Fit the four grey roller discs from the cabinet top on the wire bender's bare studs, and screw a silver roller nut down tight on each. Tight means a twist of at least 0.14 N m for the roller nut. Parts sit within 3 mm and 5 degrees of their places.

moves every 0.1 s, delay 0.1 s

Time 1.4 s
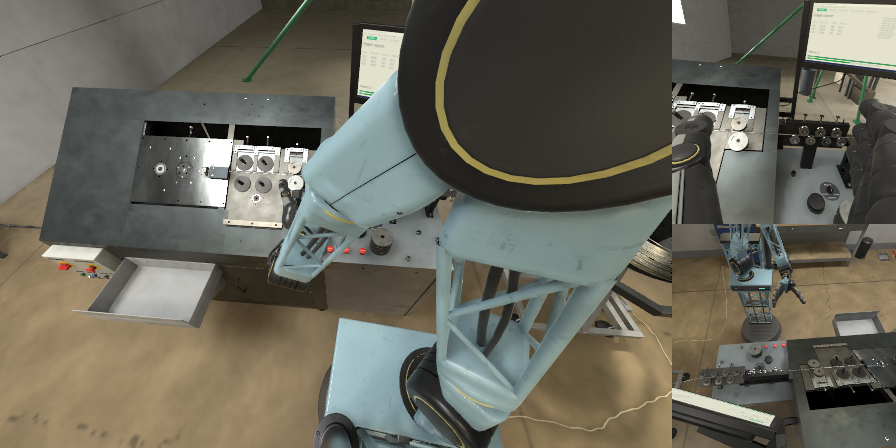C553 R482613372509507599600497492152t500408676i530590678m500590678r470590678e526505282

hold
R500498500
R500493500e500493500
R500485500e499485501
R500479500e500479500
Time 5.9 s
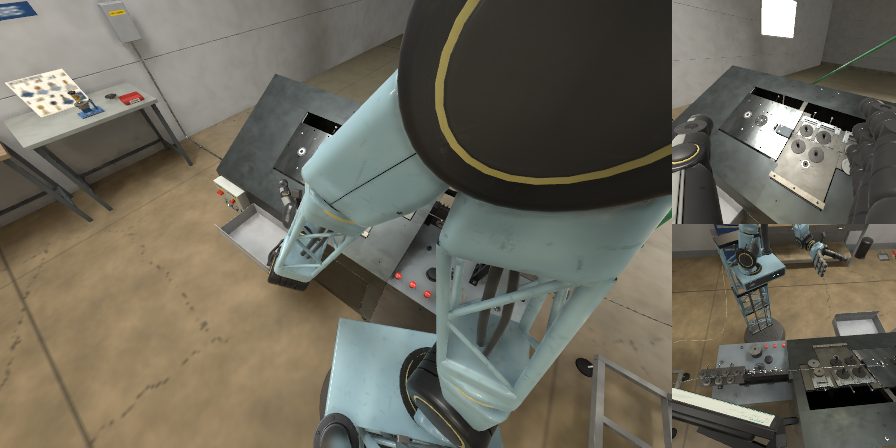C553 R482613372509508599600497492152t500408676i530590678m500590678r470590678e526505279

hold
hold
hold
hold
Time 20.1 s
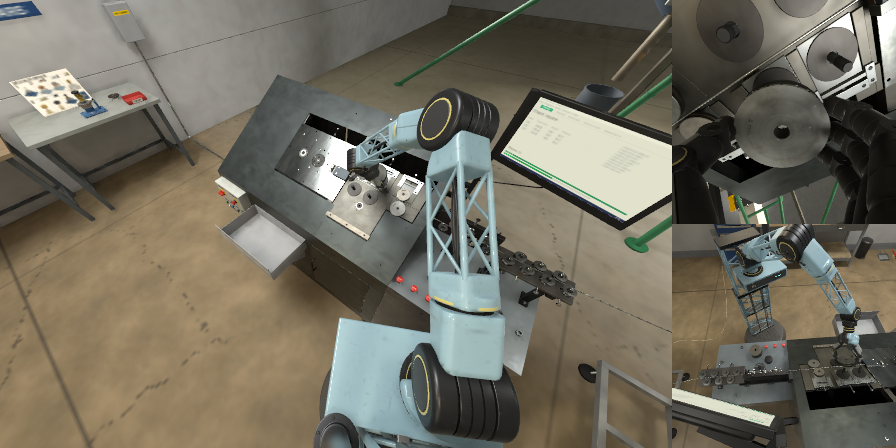C553 R548685475543570557459460582098t500437676i530550678m500558678r470549678e561558361

hold
R500495499501500500500
R500494499
hold
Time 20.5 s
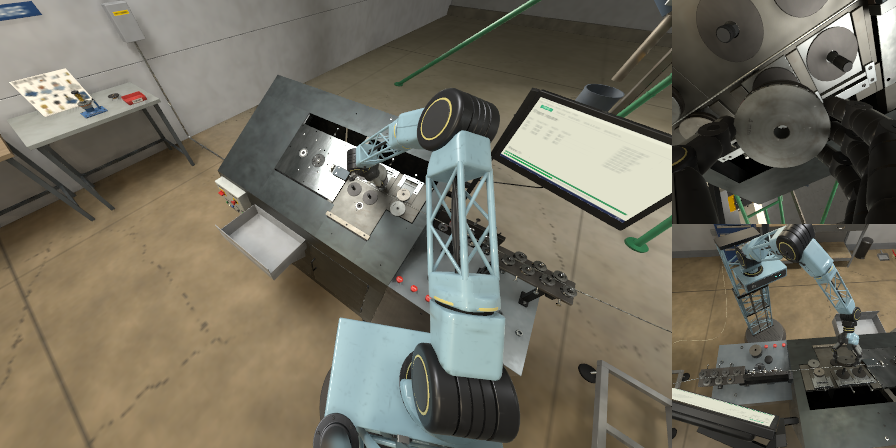C553 R549685475543570557459459581098t500437676i530550678m500558678r470549678e561558361

hold
hold
R504508503501501499500
R508518508
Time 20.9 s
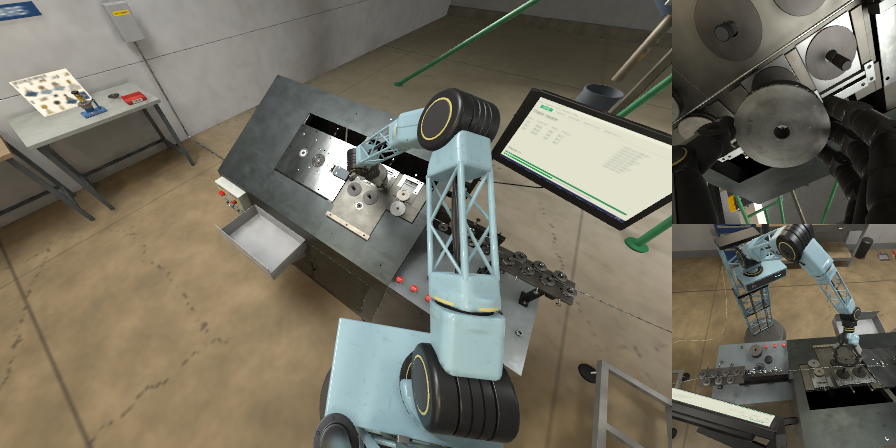C553 R549685476543570557459459581098t500437676i530550678m500558678r470549678e561558361

R508519508500501500500
R505509505
R503502500
R501499500
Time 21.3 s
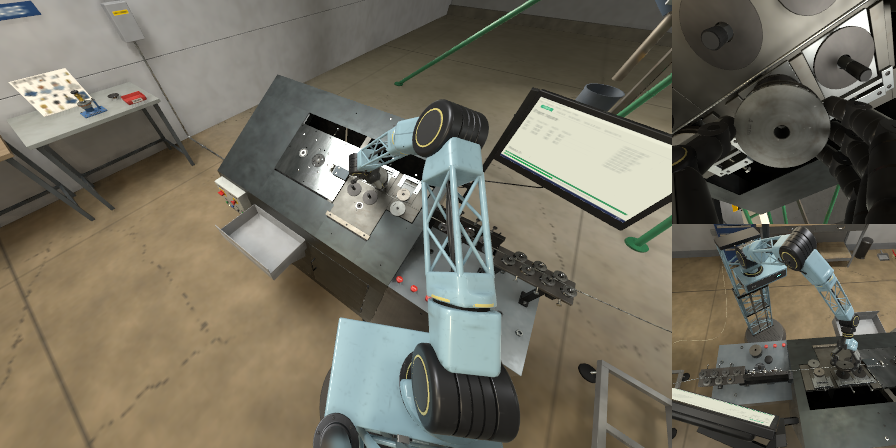C553 R552693479544570557460459582098t500437676i530550678m500558678r470549678e561565364

R502498501
R502497501
R503496501
R502497502499500500500
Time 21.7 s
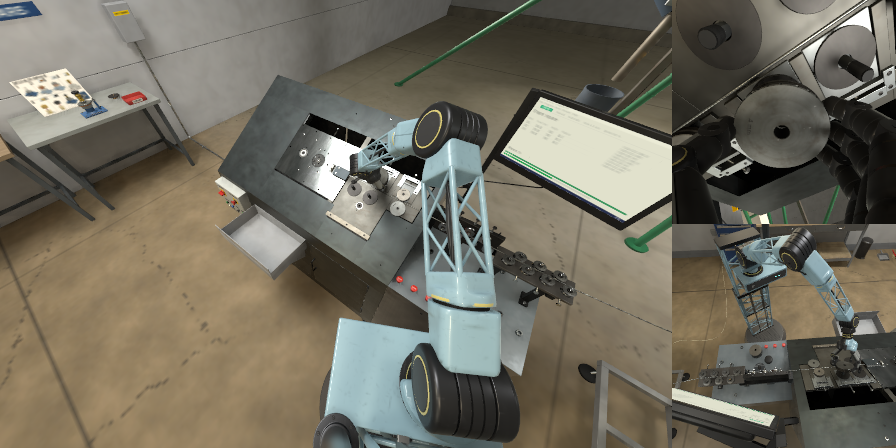C553 R552694480544570557460459582098t500437676i530550678m500558678r470549678e562566365

R502495501495500504500
R503493502490500508500
R503493502488500511500
R503495503488500511500
